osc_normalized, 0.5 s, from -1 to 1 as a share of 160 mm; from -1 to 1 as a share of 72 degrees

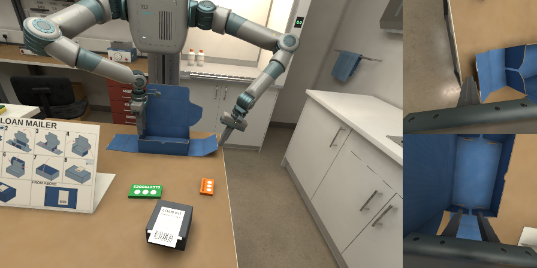R 376 -42 866, -1 0 -100, 100 -2 -1, 46. L 382 373 822, 0 -32 -95, -1 -95 32, 0. Base. Camera 1227 206 1388, -85 6 -52, 1 100 9

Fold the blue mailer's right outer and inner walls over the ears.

[0.000, 0.000, 0.000, 0.000, 0.000, 0.000, 0.26, -0.001, -0.274, 0.181, -0.032, -0.001, 0.000, 1.00, 0.000, 0.000, 0.000]
